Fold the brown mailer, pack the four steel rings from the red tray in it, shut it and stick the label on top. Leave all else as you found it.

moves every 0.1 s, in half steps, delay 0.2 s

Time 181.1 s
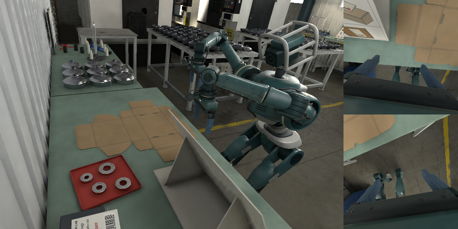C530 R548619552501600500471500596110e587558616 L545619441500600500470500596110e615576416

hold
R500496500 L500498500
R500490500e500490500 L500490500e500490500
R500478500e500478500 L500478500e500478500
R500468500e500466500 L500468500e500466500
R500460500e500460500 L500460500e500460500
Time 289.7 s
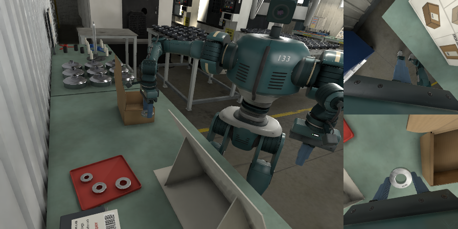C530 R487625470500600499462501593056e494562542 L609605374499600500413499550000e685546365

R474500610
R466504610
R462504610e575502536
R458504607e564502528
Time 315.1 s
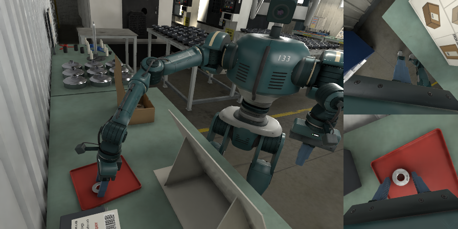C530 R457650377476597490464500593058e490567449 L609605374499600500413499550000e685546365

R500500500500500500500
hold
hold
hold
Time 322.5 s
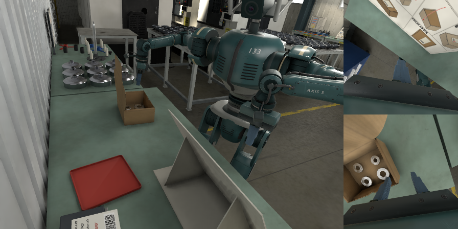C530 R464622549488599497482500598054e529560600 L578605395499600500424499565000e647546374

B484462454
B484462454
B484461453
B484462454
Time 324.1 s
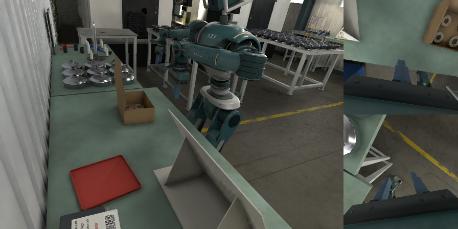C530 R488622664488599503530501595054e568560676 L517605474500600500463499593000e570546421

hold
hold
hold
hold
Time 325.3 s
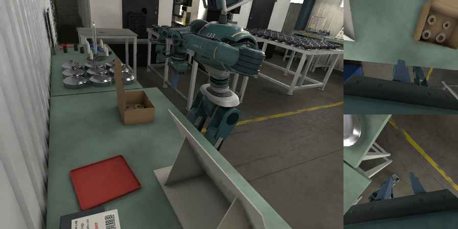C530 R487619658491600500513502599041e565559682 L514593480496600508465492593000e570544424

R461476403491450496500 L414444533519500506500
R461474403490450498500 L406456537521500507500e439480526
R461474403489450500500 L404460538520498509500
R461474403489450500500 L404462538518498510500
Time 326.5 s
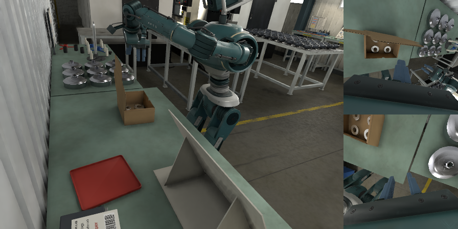C530 R462603598505597475419518555034e506553672 L459567501483587547469450581000e534539445

R451486406483452510500
R447490408482452512500 L498500499
R443492409482454512500 L501502498500500500500
R440496410481454514500 L500502500
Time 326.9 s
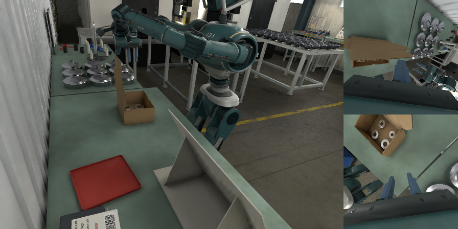C530 R451599575511593466403517515034e489550658 L446569507479582553470443577000e526541453

R440498412483454515500e454504418
R440496412482456516500e457502410
R444496418482458516500
R465500448487474510500
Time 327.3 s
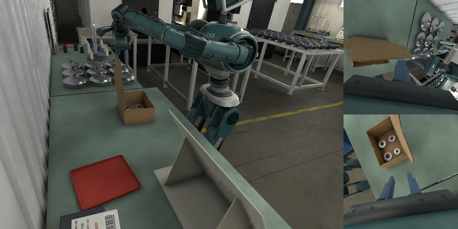C530 R440598558515590459402509484034e477551640 L445570507480582553470443577000e526541453

hold
R497500501499500502500
hold
hold
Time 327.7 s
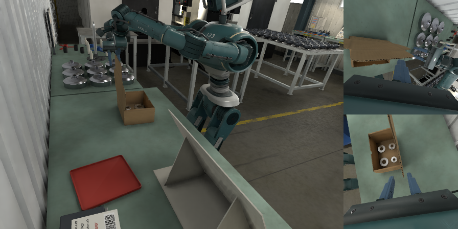C530 R433598546518587455407500464034e473552628 L446570507480582553470443577000e526541453

hold
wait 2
L498498499
hold
hold
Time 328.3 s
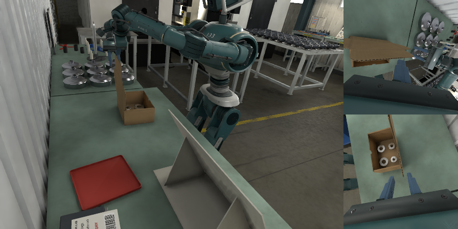C530 R432598546518587455407500464034e473552628 L446570507480582553470443577000e526541453

hold
L496516498
L494532498
L504536502
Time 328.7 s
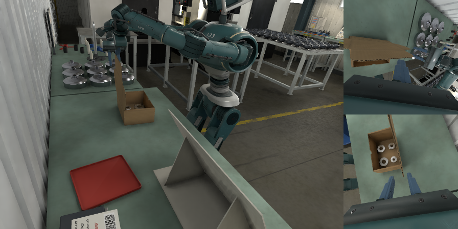C530 R432598546518587455407500464034e473552628 L445570507480582553470443577000e526541453

L519528506
L532518511
L538522514
L545536517e526508470
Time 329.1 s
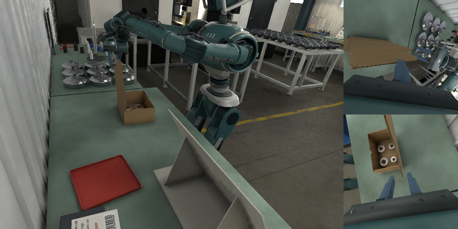C530 R433598546517587455407500464034e473552628 L447575507479582554471442576000e527544451

L552550520e532512466
L549568518
L536584513
L519582506
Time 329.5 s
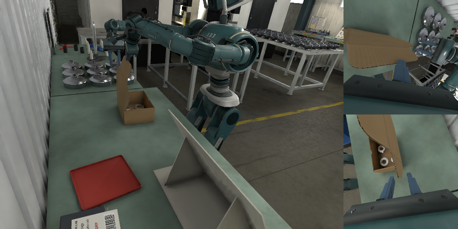C530 R433598546517587455407500464034e473552628 L458578511478581554472441576000e533545444

L512566503497500501500
L504562502484500506500
L494562498471498512500
L482560492463498515500e481482518
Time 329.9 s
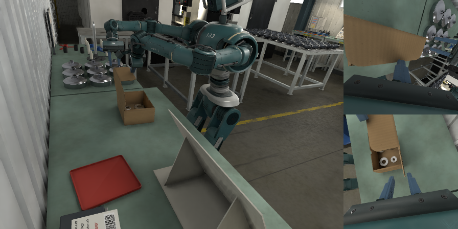C530 R432598546518587455407500464034e473553628 L462592513479582553471443577000e535552441

L471554488463496515500e477478525
L461542486464494518500
L457534484467492516500
L467520486473494513500
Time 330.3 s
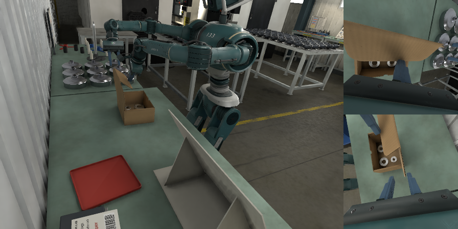C530 R433598546517587455407500464034e473552628 L458605512468590529475462589000e532549445

L482512492484496506500
R500500500 L493504497494498504500
L503500499
L530494502500500500500
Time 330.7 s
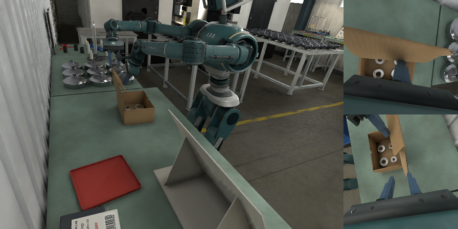C530 R432598546518587455407500464034e473552628 L452609509461591513474475593000e527547450

L559490503
L574486505e529480471
L576486504e531478472
L576486506
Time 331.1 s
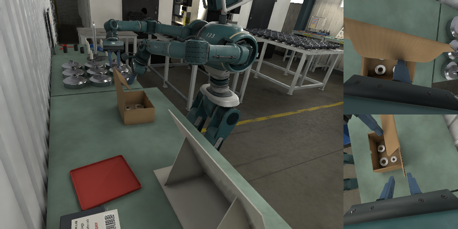C530 R432598546518587455407500464034e473552628 L460607510460591513474475593000e530546447

L575486501498504499534
L568484472496528500500
L561482439492552499500
L549482419491564501500
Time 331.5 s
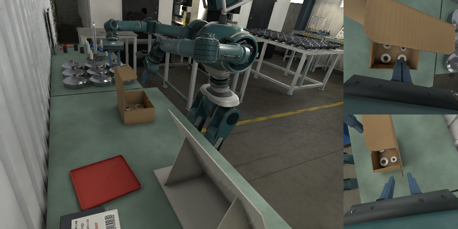C530 R432598546518587455407500464034e473552628 L476604510460591513477476594006e537542441

L539482412490568502500
L523482410491568505500e586510460
L507480405492566508500
L488482404494566510500
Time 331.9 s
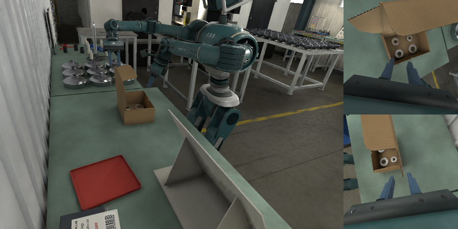C530 R433598546518587455407500464034e473552628 L486600493467591524523483596034e556543429

L473488410495566511500
L446494427495566513500
L425498447496566516500
L410504462497566516500e412510533
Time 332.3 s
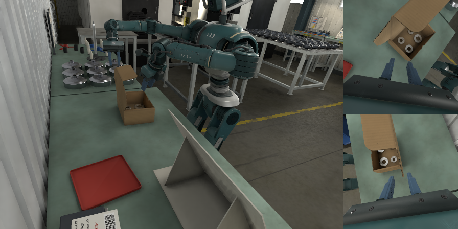C530 R433598546517587455407500464034e473552628 L482597473474590536566489575034e566547424

L409506473499562517500
L443504487499538513500
L481502499498514506500
hold
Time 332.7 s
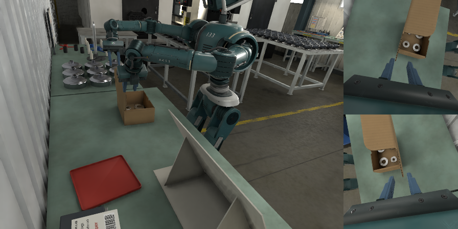C530 R432598546517587455407500464034e473552628 L465597465483587546592498538034e550550431

L500500500
R499504497 L497506501
R503528484501500498500 L491528511501500498500
R506550470502500496488 L484552522502500496488
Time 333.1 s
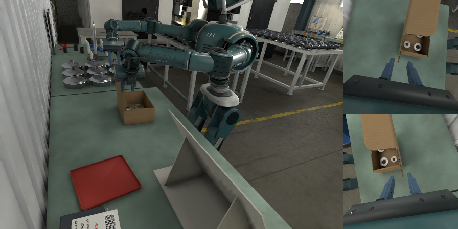C530 R433598546518587455407500464034e473552628 L464597465483588545593500536034e548550432

R509556469 L484556523
R508544475500500500470 L491544522500500500468
R507524488500500500500 L496522514
hold
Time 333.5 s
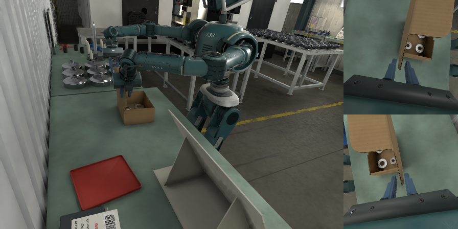C530 R434608541519587456407502464018e472556624 L461607469485588546593498536019e544554434

R500500500 L500502500
hold
hold
R502500501500504500500 L502502501501494498500
R512500503500528500500 L510502506501470498500e525488482
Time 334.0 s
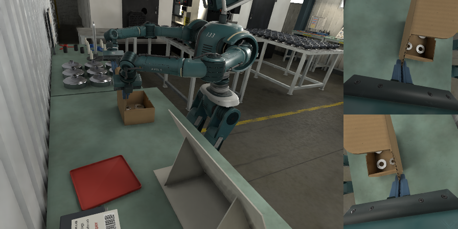C530 R434610540519587455407502464002e471558623 L461609471484588546593498536002e544556434

R522500505500554500500 L519502512500444500500e549480471
R531500504499568502500 L525502517499432502500e554476471
R532500501499570502500 L524502521499430502500
R532502496499568502500e511470526 L521502522499430502500
